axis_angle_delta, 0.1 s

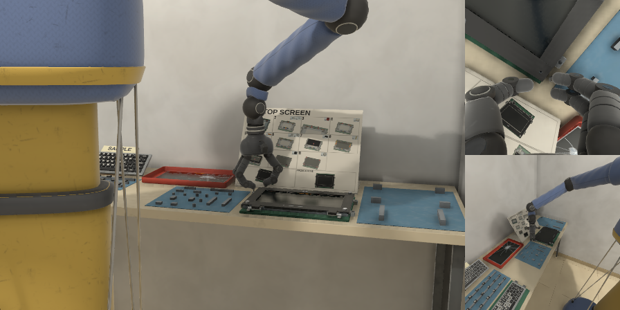R 641 -572 14, 1 -7 -100, -12 99 -7, 30, tips 0 -27 159, 15 25 160, -15 26 160. Base. Camera -1107 -268 442, 98 -12 -18, -12 -99 0

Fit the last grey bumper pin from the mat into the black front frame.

position: 0.0 0.1 -0.9; gripper: 3.0; thumb: 0.0 0.0 0.0; index: 0.0 0.0 0.0; middle: 0.0 0.0 0.0
base: 0.0 0.0 0.0
